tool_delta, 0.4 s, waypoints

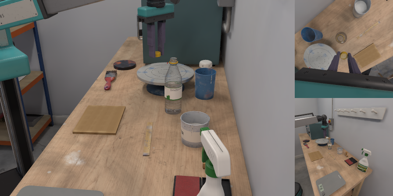R 24 347 1108, 0 100 0, -77 0 -64, 31. Camera 572, -1 43 90, 100 3 0

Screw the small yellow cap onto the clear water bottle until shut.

R550482465500500456469
